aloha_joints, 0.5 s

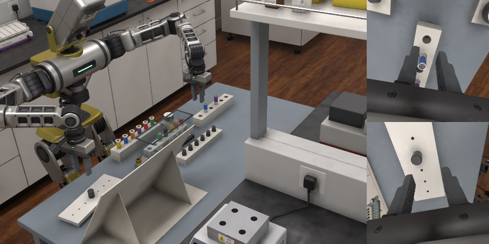R joints 119 68 -121 115 -82 83 -54, 386 -306 126, 0 0 -100, -99 -15 0, 40. L joints 110 63 -111 106 -82 84 -49, 426 304 127, 0 0 -100, -100 0 0, 26. Torso joints 413. Base. Camera 1506 -1112 1071, -55 66 -51, 79 60 -7
[1.913, 1.093, -1.937, 1.843, -1.432, 1.472, -0.856, 0.23, 2.076, 1.183, -2.103, 2.014, -1.428, 1.441, -0.949, 0.36, 0.413, 0.000, 0.000, 0.000]

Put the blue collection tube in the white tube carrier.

[1.873, 1.179, -1.948, 1.788, -1.479, 1.455, -0.988, 0.23, 2.076, 1.183, -2.103, 2.014, -1.428, 1.442, -0.948, 0.36, 0.413, 0.000, 0.000, 0.000]
